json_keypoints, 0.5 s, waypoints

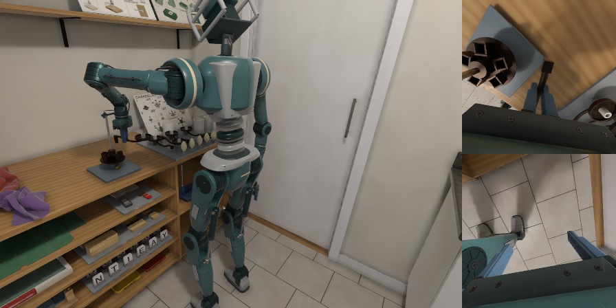R 83 -329 483, 0 0 -100, 0 -100 0, 110. L 521 235 927, 0 -1 -100, 58 -81 1, 10. Base. Camera -720 778 1421, 61 -68 -41, -73 -68 5
{"right": {"points": [82.3, -328.3, 602.5, 82.4, -263.9, 482.2, 82.9, -393.9, 482.8]}, "left": {"points": [521.0, 236.1, 1047.1, 529.5, 223.0, 927.1, 512.1, 247.4, 927.0]}, "base": [0.0, 0.0, 0.000]}

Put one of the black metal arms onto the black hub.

{"right": {"points": [82.3, -329.0, 602.0, 82.5, -264.3, 481.8, 83.0, -394.3, 482.1]}, "left": {"points": [521.5, 234.6, 1047.9, 526.7, 225.8, 927.9, 515.1, 242.1, 927.9]}, "base": [-1.8, 3.6, 0.017]}
